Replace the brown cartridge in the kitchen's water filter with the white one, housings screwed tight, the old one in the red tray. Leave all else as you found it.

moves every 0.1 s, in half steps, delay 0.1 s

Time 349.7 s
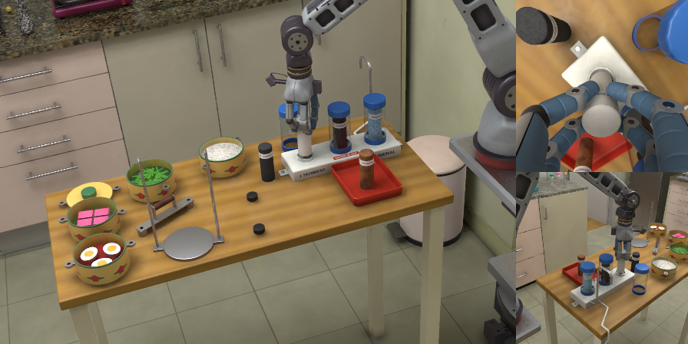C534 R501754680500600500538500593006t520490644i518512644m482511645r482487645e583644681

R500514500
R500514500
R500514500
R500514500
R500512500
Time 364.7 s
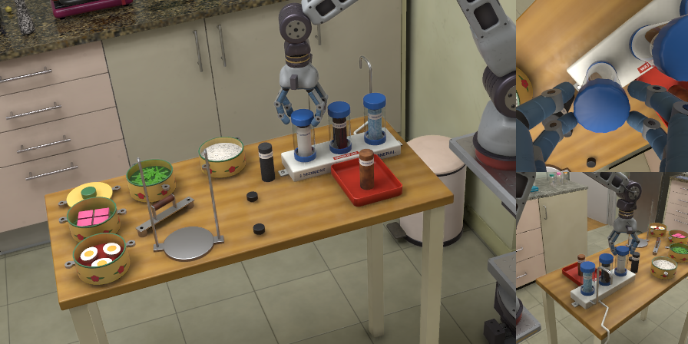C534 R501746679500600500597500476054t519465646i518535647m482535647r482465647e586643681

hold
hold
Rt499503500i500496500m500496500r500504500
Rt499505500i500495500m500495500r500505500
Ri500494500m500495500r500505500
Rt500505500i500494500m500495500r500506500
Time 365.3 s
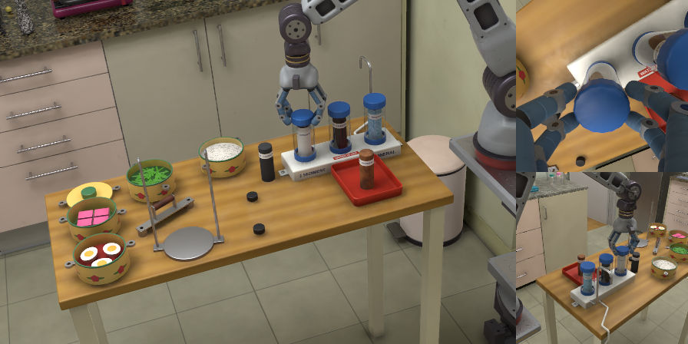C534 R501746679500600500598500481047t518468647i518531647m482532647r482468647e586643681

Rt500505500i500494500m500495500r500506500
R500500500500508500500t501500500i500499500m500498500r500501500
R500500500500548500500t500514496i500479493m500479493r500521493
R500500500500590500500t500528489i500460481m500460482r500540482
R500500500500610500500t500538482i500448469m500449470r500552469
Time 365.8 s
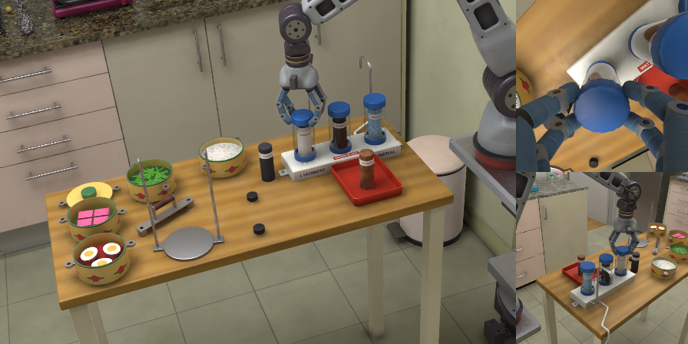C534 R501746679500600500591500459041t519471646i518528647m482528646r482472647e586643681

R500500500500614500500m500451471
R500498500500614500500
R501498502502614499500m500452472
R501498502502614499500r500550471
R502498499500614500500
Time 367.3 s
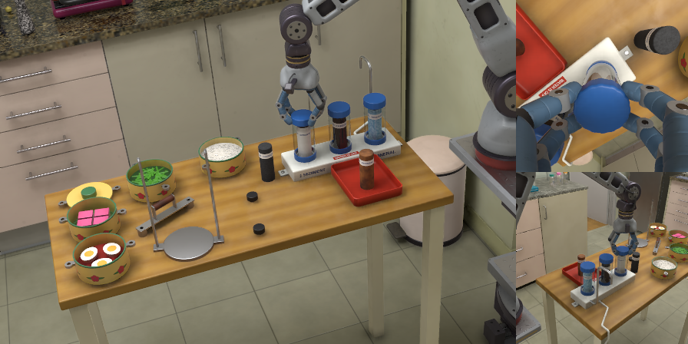C534 R501747680500600500408499540038t519473645i518527646m482526646r482473646e586643681

R502498499500614500500
R502498499500614500500i501450471m501452472r501549471
R500498500500614500500
R500498500499616498500
R499498498498616501500
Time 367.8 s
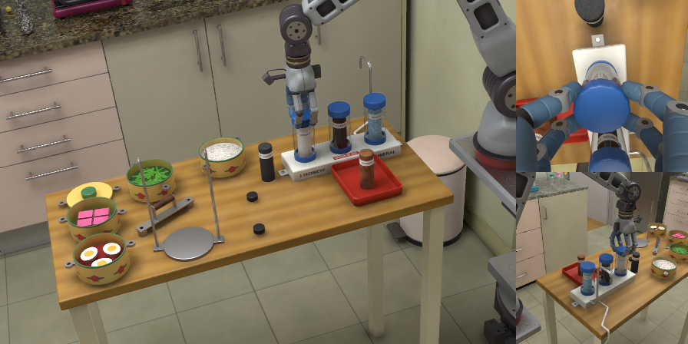C534 R501747680500600501489499599038t520473645i518527646m482526646r482473646e586643681

R500498500500614500500i501450471m501452472r501550471
R500498500500614500500i501450471m501452472r501550471
R500498500500614500500i501450471m501452472r501550471
R500498500500614500500t498535484i501450471m501452472r501550471
R500498500500606500500i501450471m501452472r501550471
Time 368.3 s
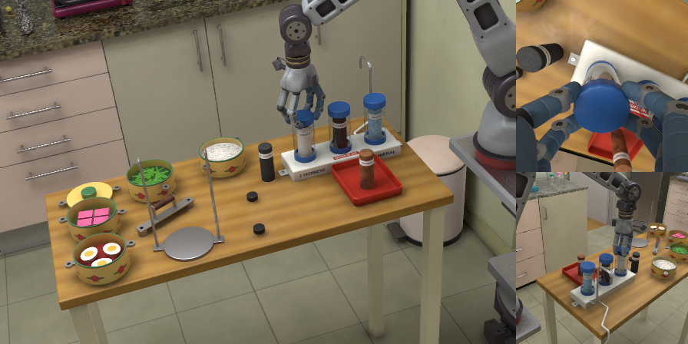C534 R501747679500600500580500559038t520473645i518527646m482526646r482473646e586643681

R500498500500568500500i501450471m501452472r501550471
R500498500500526500500i501450471m501452472r501549471
Ri501450471m502452472r502549471
Ri502450471m502452472r502549471
Ri502450471m502452472r502549471
Ri502450471m502452472r502549471
R500496500i502450471m502452472r502549471
Ri502450471m502452472r502549471
Ri502450471m502452472r502550471
Ri502450471m502452472r502549471
Ri502450471m502452472r502549471
Ri502450471m502452472r502549471
Rt499519494i501471490m501472490r501528490
Rt500501500i500499500m500499500r500501500
Rt500499500i500501500m500501500r500500501
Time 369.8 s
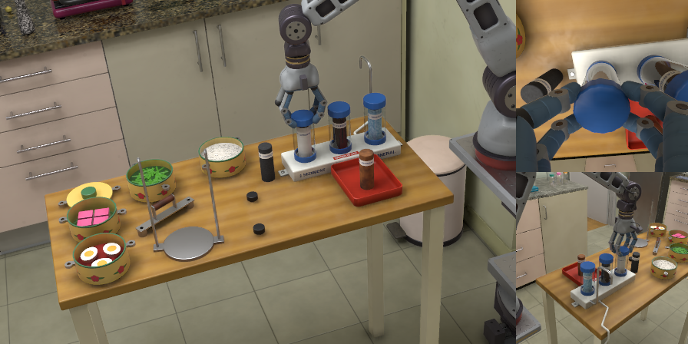C534 R501747679500600500597500523039t519472646i518527646m482527646r482473646e586643681

Rr500500499
Rt500500499r500500499
Rt500500499i500500499m500500499
R501498502500478500500t500496500i500504500m500504500r500496500
R501498502500436500500t499494501i500506500m500506500r500494500
R500498500500404500500t499494501m500506500r500493500
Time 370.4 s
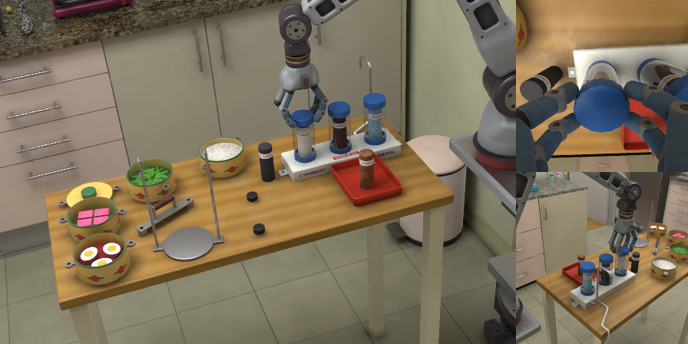C534 R501746680500600500594500534047t519468646i518531646m482531646r482468646e586643681

R500500500500392500500t500498500i500503500m500503500r500497500
R500500500498392501500i500501500
R502500499498392501500t500501500
R502500499500392500500
R500500500500392500500
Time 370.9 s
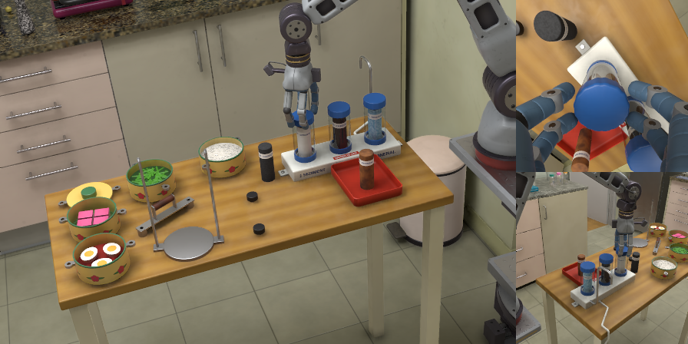C534 R501746679500600500524500597054t519465646i518535646m482535646r482464646e586643681

R498500501500394500500
R500500500500394500500
R500502500500392500500
R500500500498392501500
R500500500498392501500
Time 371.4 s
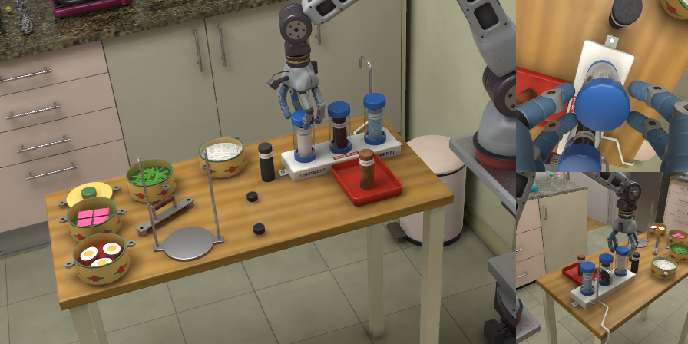C534 R501746679500600500433500574054t518465646i518535646m482535646r482464646e586643681

R500500500500392500500
R500500500500392500500
R500500500500392500500
R500500500500392500500
R500500500500392500500
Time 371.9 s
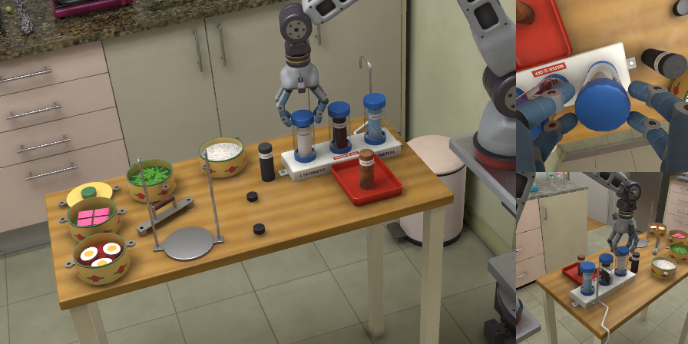C534 R501746679500600500401500484054t518465646i518535646m482535646r482464646e586643681

R500500500500394500500
R500500500500394500500
R500500500500392500500
R500500500500392500500
R500500500500392500500
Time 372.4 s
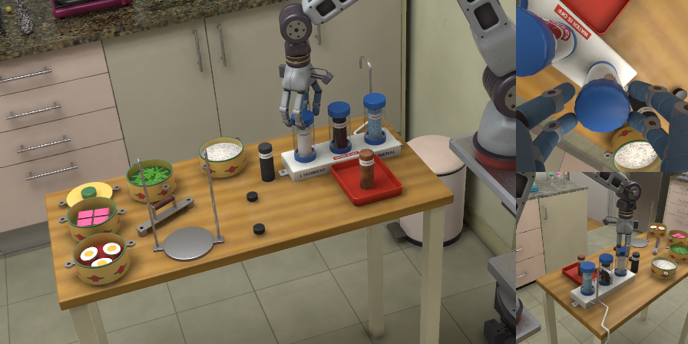C534 R501746679500600500458500409054t518465646i518535646m482535646r482464646e586643681

R500500500500392500500
R500500500500416500500
R500500500500458500500
hold
hold
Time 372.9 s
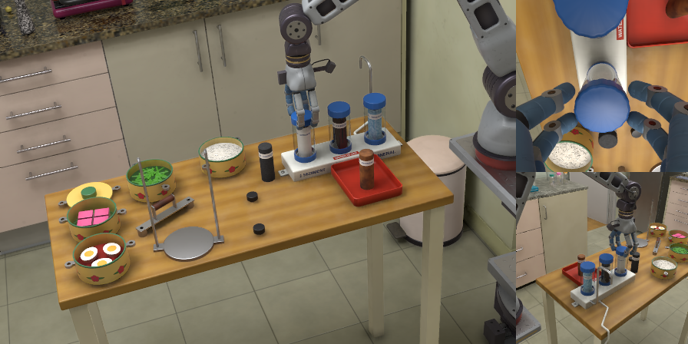C534 R501746679500600500525500403054t518465646i518535646m482535646r482464646e586643681

hold
hold
hold
R500502500
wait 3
Rt500503500i500497500m500497500r500503500
Rt500504500i500495500m500496500r500505500
Rt500504500m500496500
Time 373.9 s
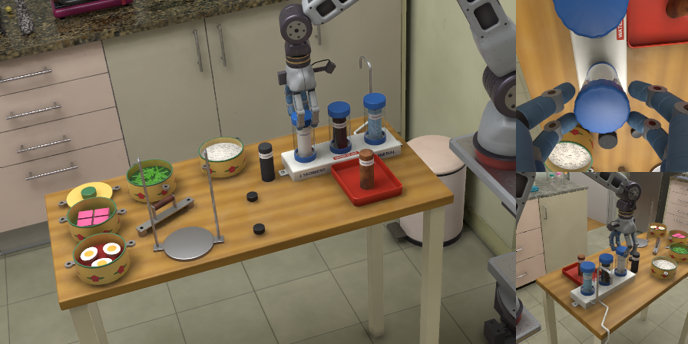C534 R501747679500600500524500403053t518466646i518535646m482535646r482465646e586643681

Rt500504500i500495500m500496500r500505500
Rt500504500i500495500m500496500r500505500
R500500500500508500500t500504500i500495500m500496500
R500500500500546500500t500506499i500491498m500491498r500509498
R500500500500584500500t500520493i500471489m500470490r500530489
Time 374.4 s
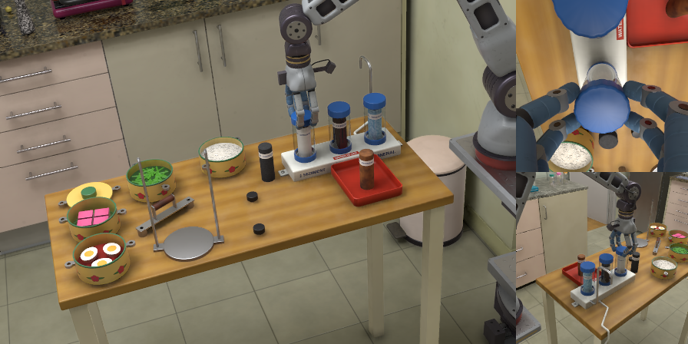C534 R501746679500600500523500403042t518471647i518529647m482531646r482470647e586643681

R500500500500604500500t500533485i500454475m500454476r500546476
R500500500500608500500t500536482i500450470m500450471r500550471
R500498500500610500500i500451471m500451472r500549472
R500498500500610500500t499534484
R500498500500608500500
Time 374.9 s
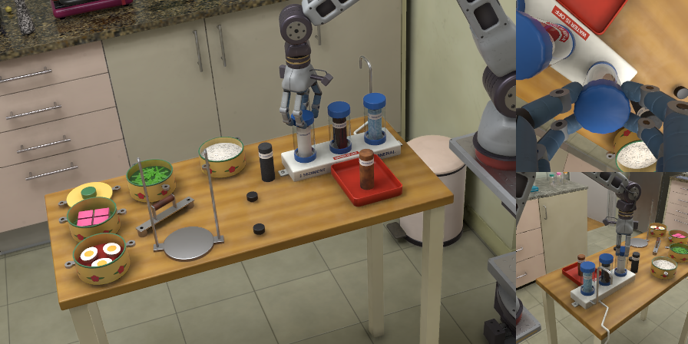C534 R501747679500600500438500421036t519474645i518527646m482528645r482473646e586643681

R500498500500608500500i500451472
R500498500500610500500
R500498500500610500500
R501498502500608500500
R501498502500608500500
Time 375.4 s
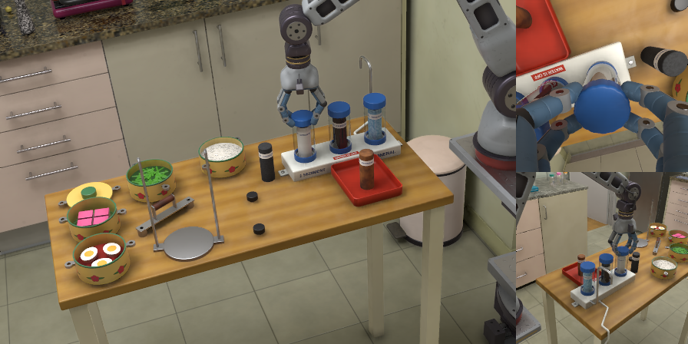C534 R501747679500600500400500509036t519474645i518527646m482528645r482473646e586643681

R501498502500608500500
R501498502500610500500
R501498502500610500500
R501498502500608500500
R503498501500608500500
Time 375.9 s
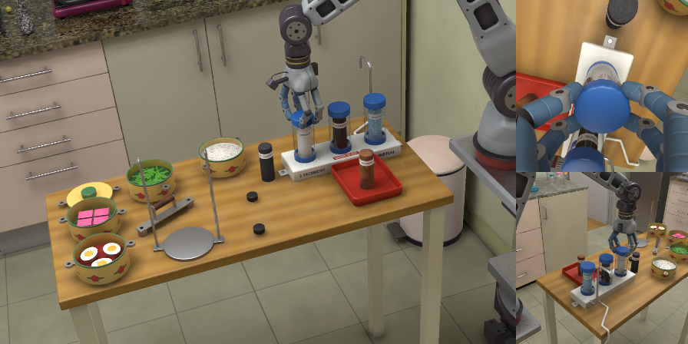C534 R501747679500600500453500588036t519474645i518527646m482528645r482473646e586643681

R503498501500610500500
R503498501500610500500
R502498499499604498500
R502498499499582498500
R502498499500558500500
